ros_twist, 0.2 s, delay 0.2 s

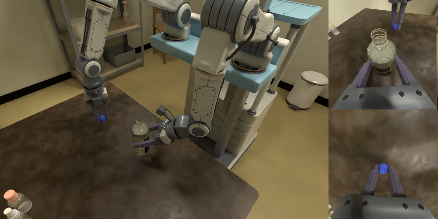R 730 -173 43, 1 0 -100, -91 41 -1, 27. L 698 39 68, 39 -71 -58, -87 -49 0, 60. Camera 952 392 604, -54 -50 -67, -70 71 3

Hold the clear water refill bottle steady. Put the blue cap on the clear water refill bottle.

right_twist: {linear: {x: -0.022, y: 0.171, z: 0.189}, angular: {x: 0.04, y: 0.00, z: 1.45}}
right_gripper: {position: 0.000}
left_twist: {linear: {x: 0.000, y: 0.000, z: 0.000}, angular: {x: 0.00, y: 0.00, z: 0.00}}
left_gripper: {position: 0.050}
